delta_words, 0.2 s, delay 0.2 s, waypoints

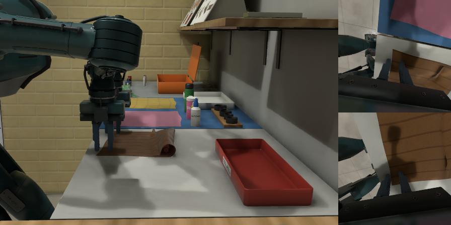R -171 298 944, 0 100 0, 100 0 3, 24. L -172 298 1117, 0 100 0, 100 0 2, 24. Base. Camera 315, 0 21 98, 100 -1 0

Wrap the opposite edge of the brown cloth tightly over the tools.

R down 7 tipaway 0 L right 1 down 7 tipaway 0 B500500500
